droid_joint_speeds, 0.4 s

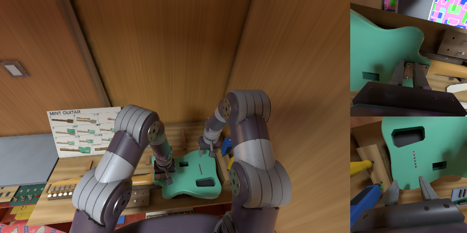R joints 4 28 20 104 0 27 -4, 436 -217 161, 1 0 -100, 0 100 0, 54. L joints -31 45 6 114 1 14 30, 369 4 96, 0 0 -100, 0 100 0, 26. Torso joints 768. Base. Camera 25 -10 848, 71 -7 -70, -10 -99 0

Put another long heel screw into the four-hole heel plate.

[0.00, 0.00, 0.00, 0.00, 0.00, 0.00, 0.00, 0.43, 0.20, -0.29, 0.13, 0.40, 0.04, -0.24, -0.24, 0.72, 0.000, 0.000, 0.000, 0.000]
